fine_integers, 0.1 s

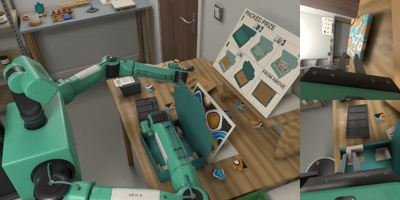R 481 95 119, 0 66 -75, 100 1 1, 15. L 757 538 99, 8 94 -34, -3 -34 -94, 23. Base. Camera 231 -825 1020, 21 76 -62, 94 -33 -7
48066,9471,11939,-17964,-18151,-6823,1471,75703,53758,9864,-19190,808,-581,2285,0,0,0

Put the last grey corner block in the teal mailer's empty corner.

48059,9449,11928,-17959,-18154,-6825,0,76296,55014,9323,-18718,106,73,2226,-7,2,1
